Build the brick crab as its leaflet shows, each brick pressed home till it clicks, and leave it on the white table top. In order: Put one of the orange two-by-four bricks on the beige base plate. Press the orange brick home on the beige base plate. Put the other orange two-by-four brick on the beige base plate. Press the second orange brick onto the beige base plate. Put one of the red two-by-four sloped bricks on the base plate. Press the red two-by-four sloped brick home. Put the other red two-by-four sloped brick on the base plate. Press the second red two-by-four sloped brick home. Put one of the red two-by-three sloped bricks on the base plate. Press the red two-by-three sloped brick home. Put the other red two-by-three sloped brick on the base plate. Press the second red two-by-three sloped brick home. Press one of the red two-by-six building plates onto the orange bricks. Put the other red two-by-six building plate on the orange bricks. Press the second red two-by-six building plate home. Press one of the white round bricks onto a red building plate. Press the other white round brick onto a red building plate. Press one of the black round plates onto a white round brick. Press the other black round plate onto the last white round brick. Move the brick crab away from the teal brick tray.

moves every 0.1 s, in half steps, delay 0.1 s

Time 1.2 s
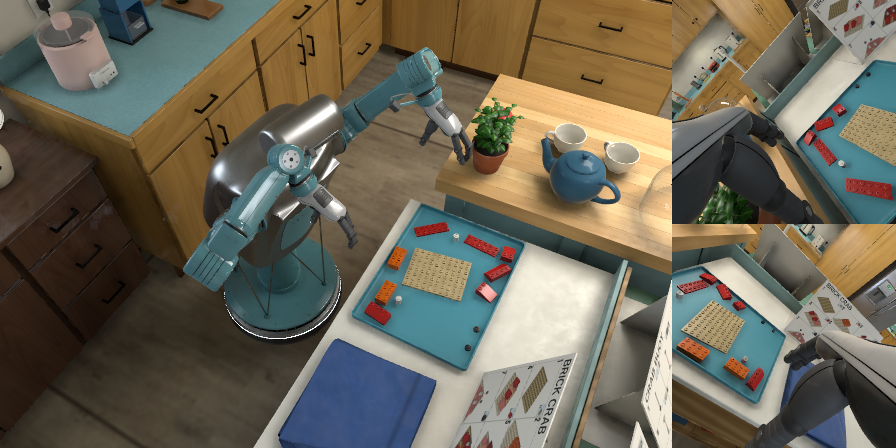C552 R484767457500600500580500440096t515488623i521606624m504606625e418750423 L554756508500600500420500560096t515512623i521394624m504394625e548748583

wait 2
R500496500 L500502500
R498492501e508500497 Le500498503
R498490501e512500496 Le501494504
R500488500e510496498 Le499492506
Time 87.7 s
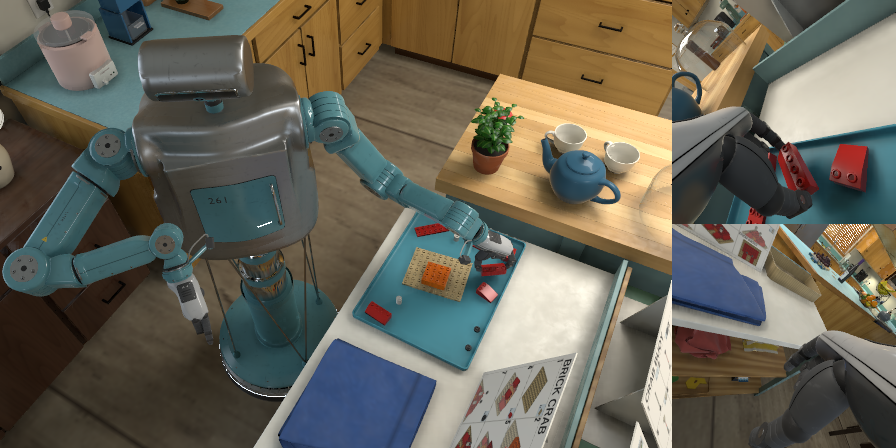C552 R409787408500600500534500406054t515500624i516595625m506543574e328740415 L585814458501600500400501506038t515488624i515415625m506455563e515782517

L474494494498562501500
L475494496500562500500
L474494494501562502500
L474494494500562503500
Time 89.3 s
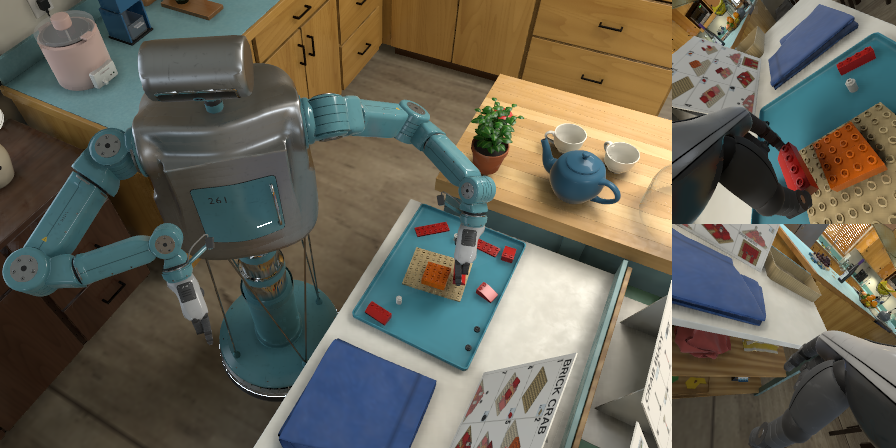C552 R409787408500600500534500406054t515500624i516595625m506543574e328740415 L562809453500600500528500596038t515488624i515415625m506455563e536755536

L494516499500516500500
hold
L500504500
hold
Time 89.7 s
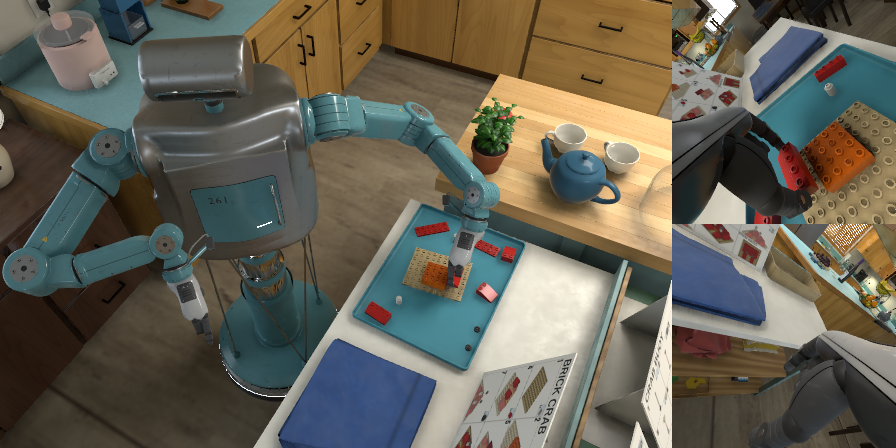C552 R409787408500600500534500406054t515500624i516595625m506543574e328740415 L561811453500600500539500592038t515488624i515415625m506455563e537756534

hold
L500516500501500502500
L501528502502500503500
L501530502502498503500
L498524501
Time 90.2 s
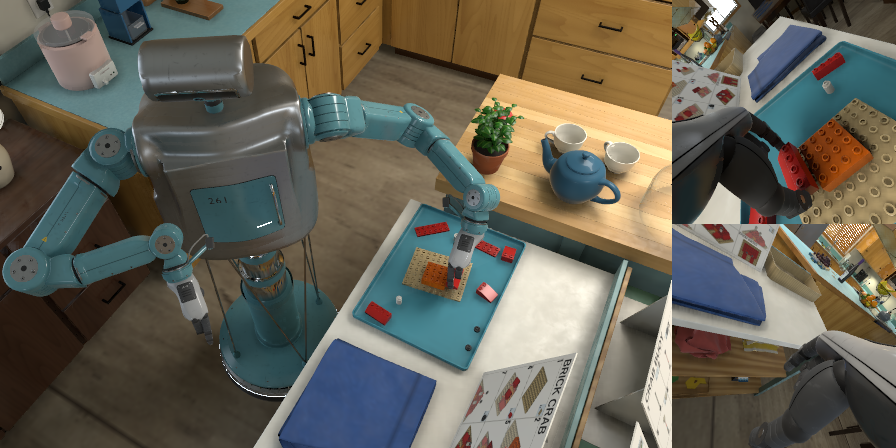C552 R409787408500600500534500406054t515500624i516595625m506543574e328740415 L561815453499600501539500592038t515488624i515415625m506455563e537757533

L497518502500500500500
L498512501
hold
hold
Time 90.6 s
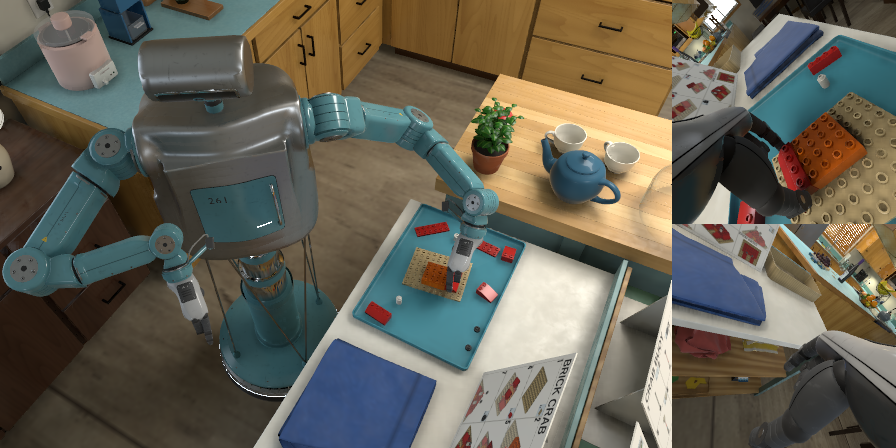C552 R409786408500600500534500406054t515500624i516595625m506543574e328740415 L560818453499600501538500592038t515488624i515415625m506455563e536758533

L498506501t502480497i501520498
L498510501t503474495i502526496
L500514503t502473495i502527496
L500516503
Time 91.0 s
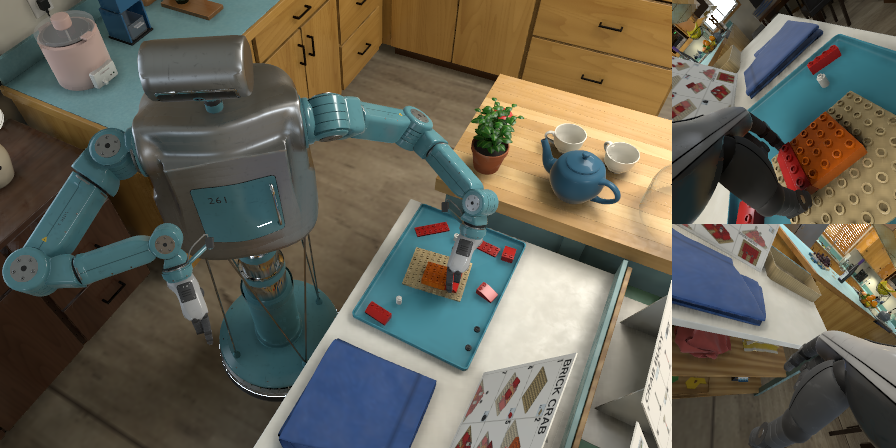C552 R408786408500600500534500406054t515500624i516595625m506543574e328740415 L560819453499600500538500592037t515488624i515415625m506455563e536758533

L498520504
L498522504
L498522504
hold
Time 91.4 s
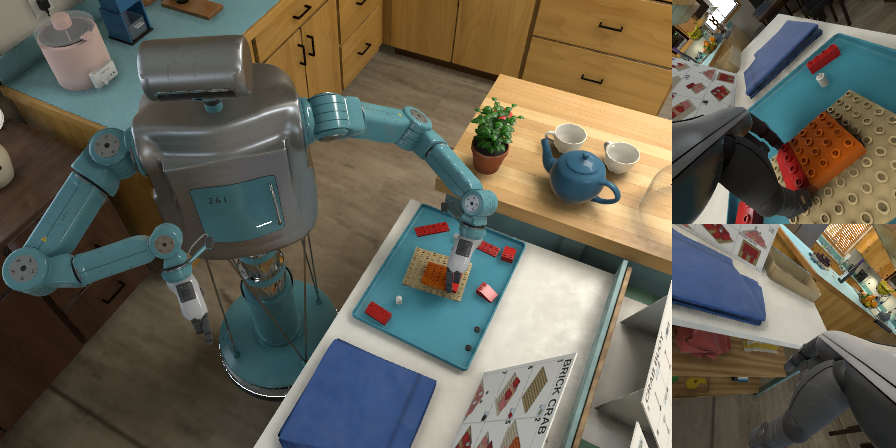C552 R408787408501600500534500406054t515500624i516595625m506543574e328740415 L560819453499600500538500592037t515488624i515416625m506455563e536759533

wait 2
L500514503t501486499i501514500
L500508503t501500500i500501500
L501504502t500501500i500499500
L500500500t500502500i500499500
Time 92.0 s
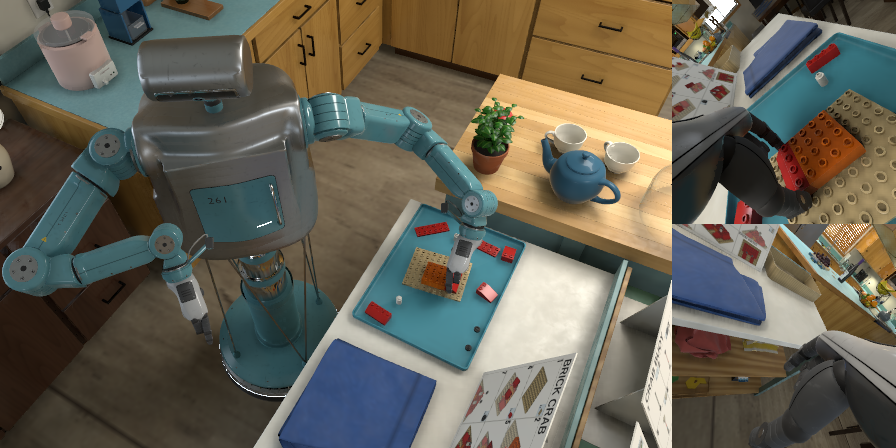C552 R408787408500600500534500406054t515500624i516595625m506543574e328740415 L560820453499600500538500592039t515489624i515414625m506455563e536759533

L500496500t500502500i500499500
L500492500t500502500i500498500
L502480499t500509500i500492500m500501504
L499470496t500509500m500502507
